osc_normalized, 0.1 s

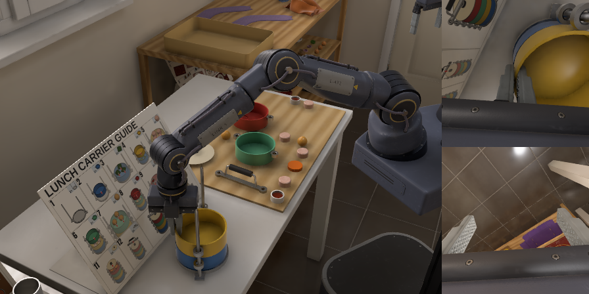R 403 -305 279, 0 0 -100, 0 100 0, 110. L 110 798 85, 0 0 -100, -52 -86 0, 4. Base. Camera -680 1099 918, 72 -39 -58, -48 -88 -1

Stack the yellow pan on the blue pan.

[0.000, 0.002, 0.001, 0.000, 0.000, 0.000, -1.00, 0.001, 0.001, -0.003, 0.000, 0.000, 0.000, 0.26, 0.000, 0.000, 0.000]
